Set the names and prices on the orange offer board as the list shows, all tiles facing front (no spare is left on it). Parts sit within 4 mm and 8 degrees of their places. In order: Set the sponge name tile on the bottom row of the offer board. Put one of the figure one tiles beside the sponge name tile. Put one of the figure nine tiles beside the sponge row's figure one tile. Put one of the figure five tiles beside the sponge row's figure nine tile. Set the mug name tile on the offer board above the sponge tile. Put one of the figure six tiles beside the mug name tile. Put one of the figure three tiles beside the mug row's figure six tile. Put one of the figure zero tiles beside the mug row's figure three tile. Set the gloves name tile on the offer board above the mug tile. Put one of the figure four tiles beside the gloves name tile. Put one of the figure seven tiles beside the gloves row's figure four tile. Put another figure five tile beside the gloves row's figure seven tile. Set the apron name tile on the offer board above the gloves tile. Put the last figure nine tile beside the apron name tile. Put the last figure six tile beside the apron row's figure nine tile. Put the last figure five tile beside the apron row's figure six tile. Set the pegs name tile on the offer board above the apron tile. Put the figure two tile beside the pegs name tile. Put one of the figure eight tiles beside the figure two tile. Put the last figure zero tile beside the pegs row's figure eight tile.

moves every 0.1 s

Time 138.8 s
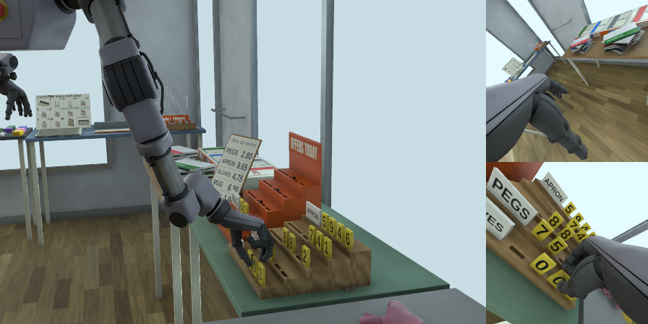C511 R506619563524596486594481529020t515529625i522564625m505565625r489540566l473538559e444512523 L290549755500600500476500403096t515512623i526395624m505394625r484394622l460398603e282525654

R500506500
R500502500
hold
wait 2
Rt500505500i500496500m500498501
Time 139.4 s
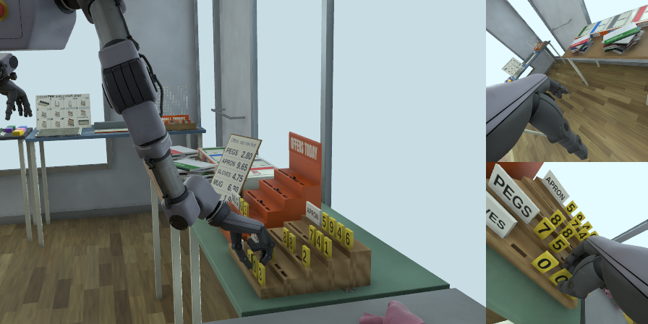C511 R506620563524596485594481529020t515529625i522564625m505565625r489540566l473538559e444513524 L290549755500600500476500403096t515512623i526395624m505394625r484394622l460398603e282525654

R500501500t500506500i499495500m500496501
Rt500506500i499494500
Rt500506500i499494500m500494500
Rt500505500i499494500m500494500
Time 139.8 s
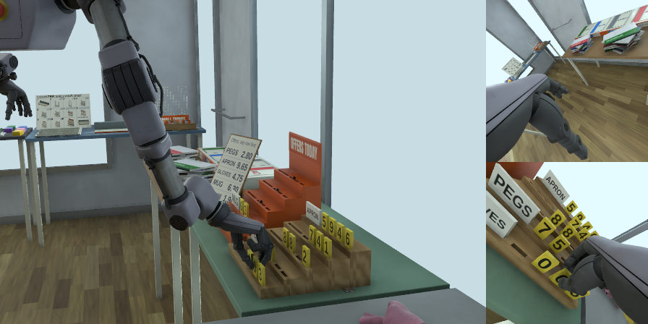C511 R506620563524596485594481529009t515536625i521558626m505561626r489540566l473538559e444513524 L290549755500600500476500403096t515512623i526395624m505394625r484394622l460398603e282525654

Rt500505500i499494500m500494500
R500499500t500501499i500498499m500494499
R500498500t501510497i499494498m500495498
R500494500t504527488i499486494m500489493r500500498l500500498
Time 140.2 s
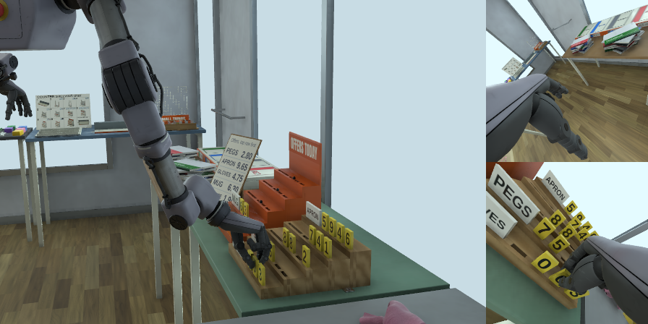C511 R506620563524596485594481529004t514536625i521555626m505555626r489540566l473538559e444513524 L290549755500600500476500403096t515512623i526395624m505394625r484394622l460398603e282525654

R500486501t506541478i498479491m500483490r500500497
R501476501t507544474i498477489m500481488l500500497
R501467503500500499500i498476488r500500497
R499465513501500498500r500500497l500500498
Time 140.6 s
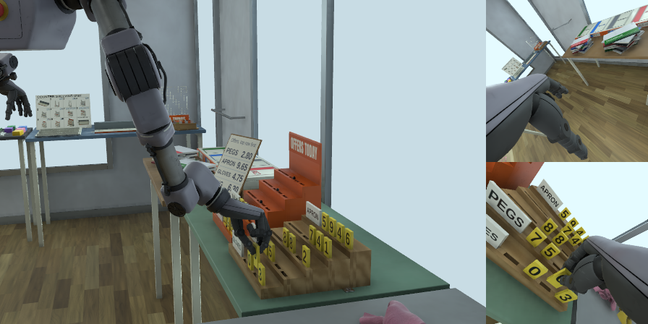C511 R506610563524596485594481529000t513539624i521555626m505555625r489540563l473538557e448505519 L291549755500600500476500403096t515512623i526395624m505394625r484394622l460398603e282525654

R497467525502501497500m500480488l500500498
R497471537504501495500r500500497l500500498
R497476547505501492500
R496481552506501491500r500501497l500501498
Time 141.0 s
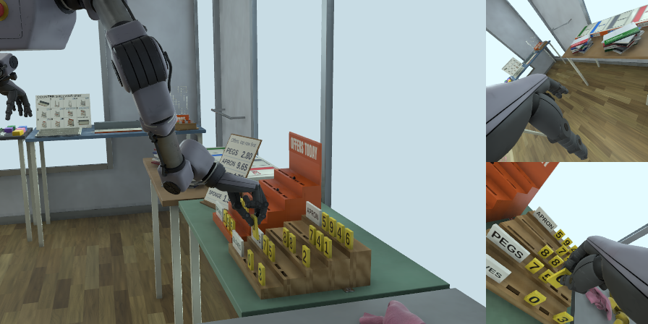C511 R505597578531595490592473527000t513539624i521555626m505555625r489540559l473538554e450504519 L291549755500600500476500403096t515512623i526395624m505394625r484394622l460398603e282525654

R495485553507501490500
R496490554507501489500
R496496554507501489500t509542475r500501499l500501498
R495502554508501489500
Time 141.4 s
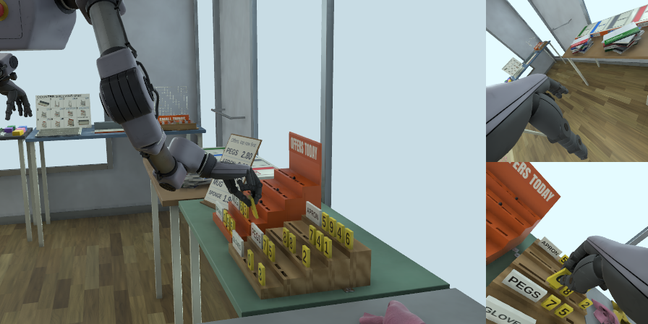C511 R503592603546589499587456521000t513539624i521555626m505555625r488541557l473539553e440520530 L290549755500600500476500403096t515512623i526395624m505394625r484394622l460398603e282525654

R496508553507500490500
R496513553506500491500r500501499l500501499
R496517551506501492500
R496518548505500495500
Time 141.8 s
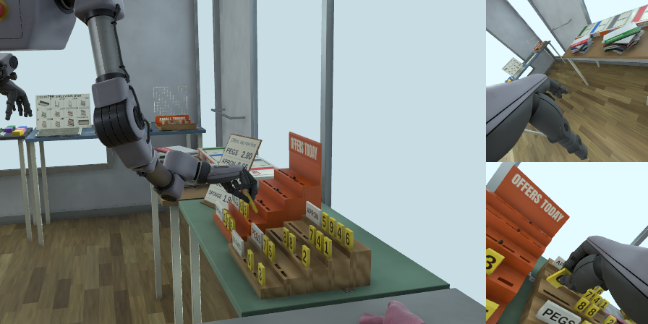C511 R502597626558581506580442515000t514539624i521555626m505555625r488542556l472540551e431535551 L290549755500600500476500403096t515512623i526395624m505394625r484394622l460398603e282525654

R497517544503500497500
R499516534502500498500
R499515525
R499513513
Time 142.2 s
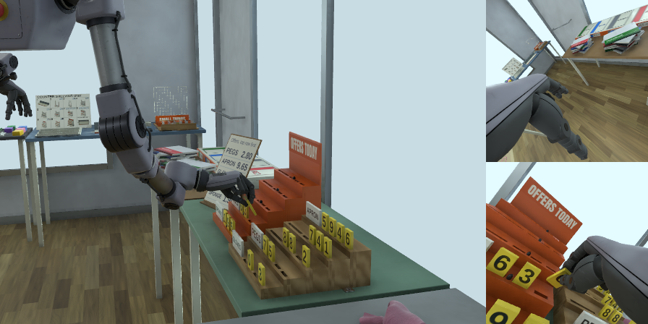C511 R501604642561579509578438513000t514539624i521555626m505555625r488543556l472540551e429540569 L290549755500600500476500403096t515512623i526395624m505394625r484394622l460398603e282525654

R499511505
R499507500
R500502500
hold
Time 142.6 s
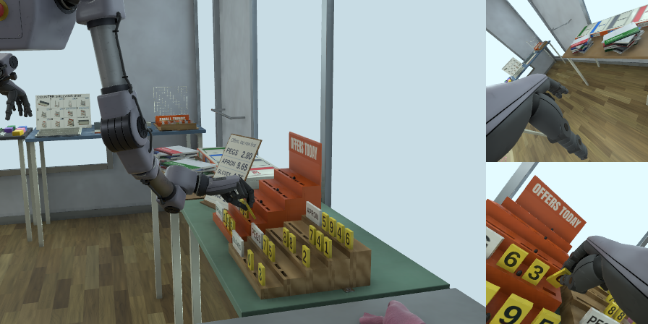C511 R501607644561579509578439513000t514539624i521555626m505555625r488543556l472540551e429541572 L290549755500600500476500403096t515512623i526395624m505394625r484394622l460398603e282525654

hold
hold
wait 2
R497502498502500499500
R493505496503499499500
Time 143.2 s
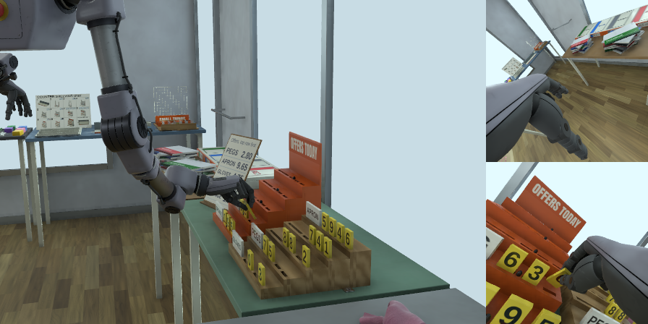C511 R501608643561579510577438513000t514539624i521555626m505555625r488543556l472540551e429541572 L291549755500600500476500403096t515512623i526395624m505394625r484394622l460398603e282525654

R492506495502499499500
R494505496501500500500
R498503498499500504500
R502501498497499509500
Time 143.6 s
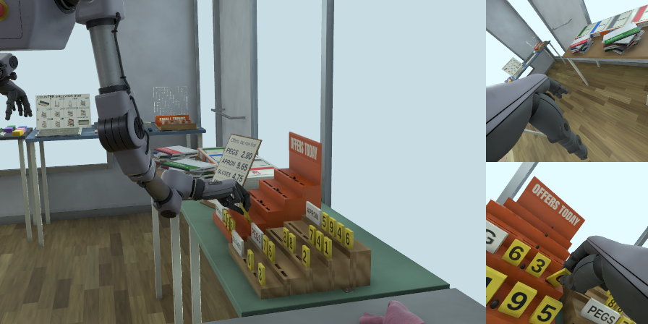C511 R498610642560579512578439513000t514539624i521555626m505555625r488543556l472540551e428541571 L290549755500600500476500403096t515512623i526395624m505394625r484394622l460398603e282525654

R506499499495498513500
R508499502493497515500
R508501505490498515500
R508502506488498514500
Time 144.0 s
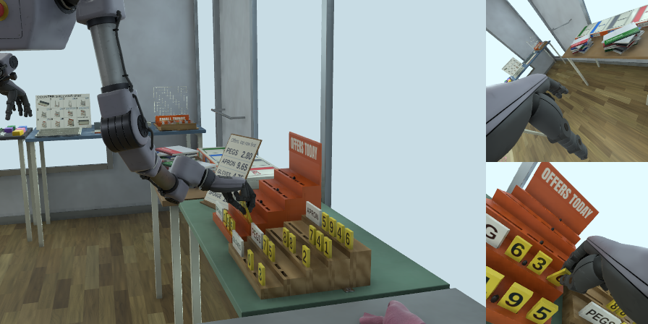C511 R500610643541591504589459521000t514539624i521555626m505555625r488543556l472540551e431540568 L291549755500600500476500403096t515512623i526395624m505394625r484394622l460398603e282525654

R508505507487499513500
R508507507487499512500t509542475i498475487m500481489
R505505504491500508500
R502501501
